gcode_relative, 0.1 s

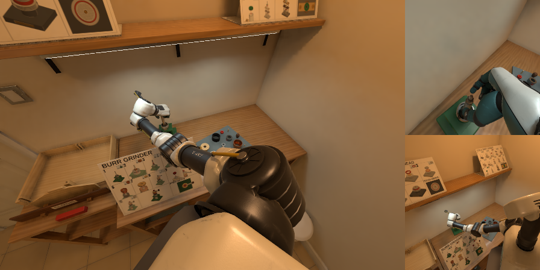R 635 -461 204, 40 -11 -91, -26 -96 1, 20, tips 15 23 124, 15 71 125, 6 43 73, -10 40 66, -22 39 60. Base. Head -55 49. Camera 39 -68 772, 38 -54 -75, -82 -58 0

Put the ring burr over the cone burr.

G91 G1 X-5.6 Y-3.7 Z17.0 A0.0 B0.0 C0.0 S29.2
M100 (thumb) -0.1 -5.5 0.0
M100 (index) -0.4 5.7 0.0
